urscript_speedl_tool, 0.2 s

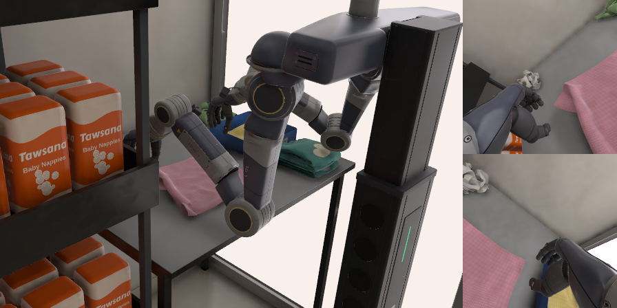R -2 647 1526, -6 100 6, -70 -9 70, 40, tips 15 19 125, 21 74 126, 4 74 125, -13 75 121, -27 76 110. L -195 649 1258, -7 100 6, 71 9 -70, 39, tips 15 -20 124, 21 -74 126, 4 -75 125, -13 -75 122, -28 -76 109. Base. Camera 1560, 2 44 90, 100 -6 0

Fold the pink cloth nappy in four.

speedl(in_tool([0.026, 0.022, 0.091, 0.06, 0.00, -0.04]), a=5) # right
rq_move(150) # right
set_thumb([0.000, 0.000, 0.000]) # right
set_index([0.000, 0.000, 0.000]) # right
set_middle([0.000, 0.000, 0.000]) # right
set_ring([0.000, 0.000, 0.000]) # right
set_little([0.000, 0.000, 0.000]) # right
speedl(in_tool([0.046, -0.053, 0.093, -0.09, -0.02, -0.66]), a=5) # left
rq_move(151) # left
set_thumb([0.000, 0.000, 0.000]) # left
set_index([0.000, 0.000, 0.000]) # left
set_middle([0.000, 0.005, 0.000]) # left
set_ring([0.000, 0.005, 0.000]) # left
set_little([0.000, 0.000, 0.000]) # left
set_base([0.000, 0.000, 0.00])
